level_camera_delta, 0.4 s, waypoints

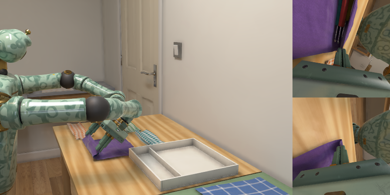R -198 476 1207, -64 72 -28, -66 -69 -29, 2. L -276 476 1399, -64 71 -28, -66 -70 -28, 2. Base. Camera 521, 0 21 98, 100 1 0

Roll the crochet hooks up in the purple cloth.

R507510503495500511502 L507509503496500511502 B500500500
